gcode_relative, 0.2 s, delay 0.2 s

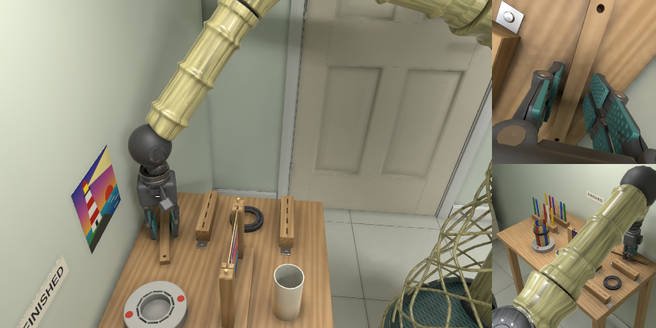R 886 -343 21, 0 1 -100, 97 -22 0, 37. Base. Camera 952 330 691, -30 -74 -60, -93 38 0

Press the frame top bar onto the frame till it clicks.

G91 G1 X0.3 Y-0.6 Z0.3 A0.0 B0.0 C0.0 S0.0
